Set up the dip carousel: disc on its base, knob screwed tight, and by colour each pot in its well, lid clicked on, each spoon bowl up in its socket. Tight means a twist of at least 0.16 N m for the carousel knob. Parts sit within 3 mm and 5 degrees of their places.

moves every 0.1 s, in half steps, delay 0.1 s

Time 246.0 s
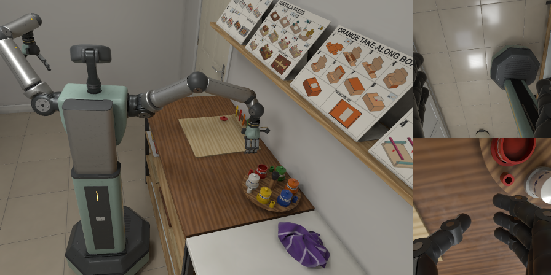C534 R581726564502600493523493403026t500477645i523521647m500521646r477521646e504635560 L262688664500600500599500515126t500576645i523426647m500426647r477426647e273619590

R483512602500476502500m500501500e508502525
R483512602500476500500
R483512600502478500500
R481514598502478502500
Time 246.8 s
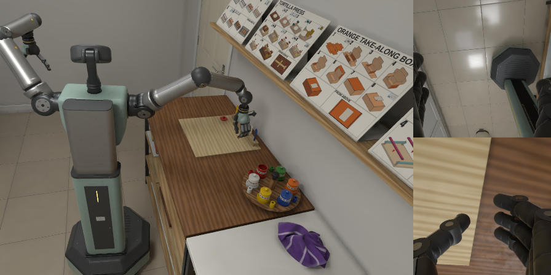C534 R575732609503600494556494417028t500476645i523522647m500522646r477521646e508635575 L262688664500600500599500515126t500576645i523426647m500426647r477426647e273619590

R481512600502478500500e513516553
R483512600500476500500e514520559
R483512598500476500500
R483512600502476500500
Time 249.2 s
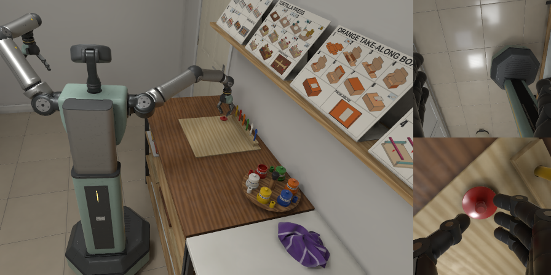C534 R561751696506600498596494471027t500477645i523521647m500521646r477521646e500660639 L262688664501600500599499515126t500576645i523426647m500426647r477426647e273619590

R498534496t500504500i500495500m500496500r500496500
R498522498t500504500i500495500m500496500r500496500
R498508498t500504500i500495500m500496500r500496500
R498502496t500504500i500495500m500496500r500496500
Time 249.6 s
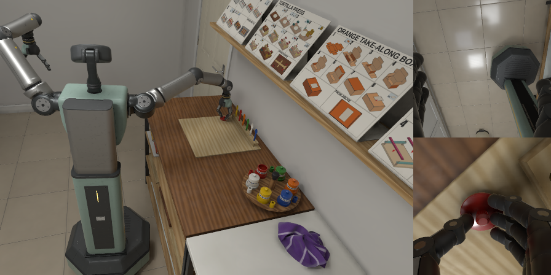C534 R561758696506600497596493471017t500482644i523515647m500517646r477516646e501663640 L262688664500600500599499515126t500576645i523426647m500426647r477426647e273619590

Rt500504500i500495500m500501500r500495500
Rt500504500i500495500r500495500
Rt500505500i500495500r500495500
Ri500495500m500499500r500495500
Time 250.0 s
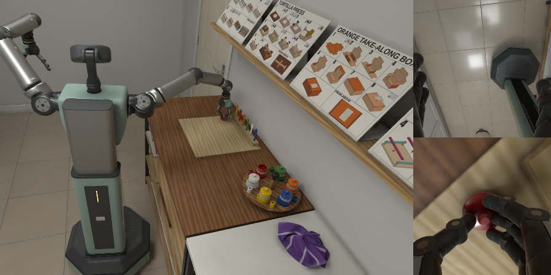C534 R560758696506600498596493471017t500484645i523509647m500519647r477510646e501663640 L262688664501600500599499515126t500576645i523426647m500426647r477426647e273619590

Rt500505500i500496500r500495500
Rt500505500r500496500
Rt500506500m500498499
Rt500506499
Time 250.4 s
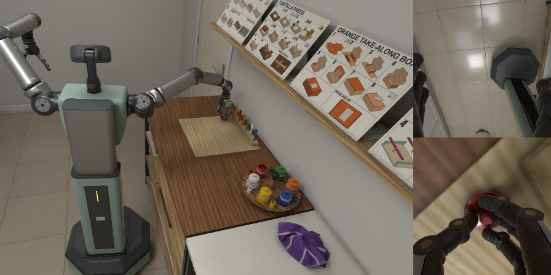C534 R560758696506600498596494471016t500486646i523505647m500520648r477505647e501663640 L262688664501600500599499515126t500576645i523426647m500426647r477426647e273619590

Rt500507499
Rt500503499i500499500
R504500496t500506497i500497499m500495498r500498499
R503484494t500508496i500496498m500493498r500496498
R503462488t500510495i500495498m500493498r500495498
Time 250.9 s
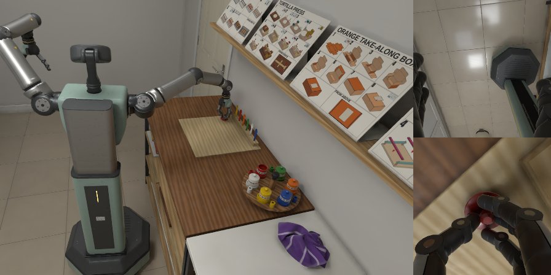C534 R560758696506600498596494471014t500489645i523504647m500521647r477504646e501663640 L262688664501600500599499515126t500576645i523426647m500426647r477426647e273619590

R507442465500496500500r500497499
R514434436500492500500i500498499m500492497
R520444416500490498500t500507497m500491497
R525462403500488498500
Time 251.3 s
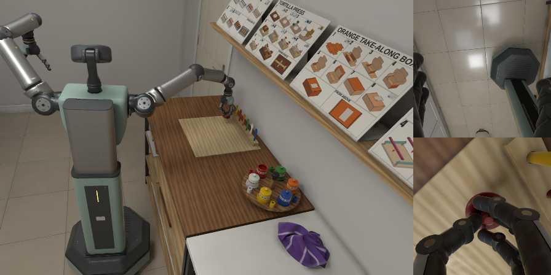C534 R563748689506600498596494474012t500492644i523499645m500521647r477500645e502654633 L263688664500600500599500515126t500576645i523426647m500426647r477426647e273619590

R529478397500490500500e510452439
R531486397498490500500
R529488397498490500500e503464449
R528488395500490500500e501468450
